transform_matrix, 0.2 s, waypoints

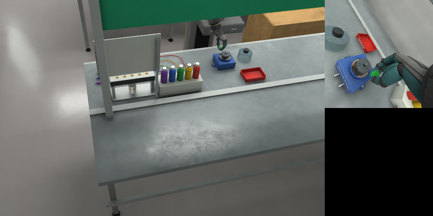R 447 -87 129, 0 0 -100, 92 39 0, 12, tips 13 26 104, 20 51 105, 6 50 106. Base. Camera 1865 -760 1249, -66 16 -74, 19 98 3
matrix: -0.393 0.919 -0.001 0.447 0.919 0.393 0.003 -0.087 0.003 0.000 -1.000 0.129; gripper: 0.012; thumb: 0.013 0.026 0.104; index: 0.020 0.051 0.105; middle: 0.006 0.050 0.106
base: 0.000 0.000 0.000

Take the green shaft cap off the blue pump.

matrix: -0.392 0.920 -0.003 0.431 0.920 0.392 0.004 -0.150 0.004 -0.001 -1.000 0.105; gripper: 0.000; thumb: 0.013 0.037 0.101; index: 0.019 0.046 0.103; middle: 0.005 0.044 0.103
